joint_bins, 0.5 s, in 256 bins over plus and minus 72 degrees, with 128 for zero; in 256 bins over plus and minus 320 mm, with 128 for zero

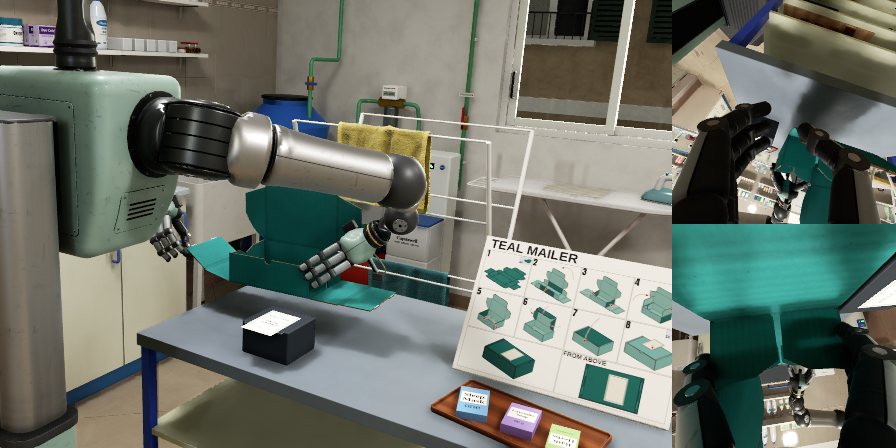R joints 75 41 -87 64 -62 40 -64, 611 -163 147, -8 76 -64, -100 -5 6, 126, tips 0 -88 138, 23 64 148, 0 78 144, -23 78 144. L joints 89 50 -107 87 -57 35 -42, 531 205 143, -17 -58 -79, 97 5 -24, 30, tips 0 25 145, 23 -23 147, 0 -23 147, -23 -23 146. Torso joints 839. Base. Camera -708 -869 639, 86 44 -25, 47 -88 5

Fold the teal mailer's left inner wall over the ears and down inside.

122 115 118 105 136 135 119 255 128 129 129 128 127 128 128 127 128 128 127 129 116 121 125 113 136 128 120 60 128 127 128 128 128 128 128 128 128 128 128 128 128 128 128 128
